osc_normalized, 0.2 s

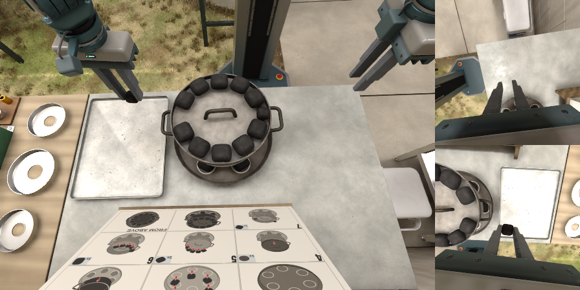R 524 -428 998, 0 0 -100, -10 -100 1, 31. L 527 115 1025, 0 0 -100, 100 -1 0, 27. Camera 824 -205 1426, -34 -2 -94, 2 100 -3

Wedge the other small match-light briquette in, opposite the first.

[0.108, 0.292, 0.050, -0.007, -0.001, 0.075, 0.56, 0.000, 0.000, 0.000, 0.000, 0.000, 0.000, 0.58]
